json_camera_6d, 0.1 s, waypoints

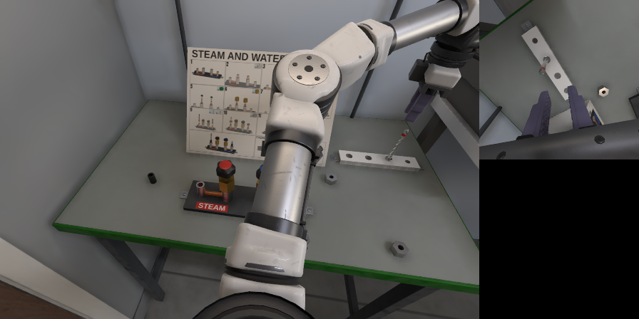R 407 -111 556, -2 70 72, -44 64 -63, 25. Base. Head 8 46. Camera 515, 0 -70 -72
{"arm": {"position": [0.407, -0.111, 0.556], "rotation": [0.897, 0.328, -0.297, -0.443, 0.638, -0.630], "gripper": 0.025}, "base": [0.000, 0.000, 0.000], "head": [0.148, 0.801]}

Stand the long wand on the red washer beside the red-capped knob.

{"arm": {"position": [0.428, -0.113, 0.570], "rotation": [0.897, 0.332, -0.291, -0.441, 0.646, -0.623], "gripper": 0.025}, "base": [0.000, 0.000, 0.000], "head": [0.144, 0.801]}
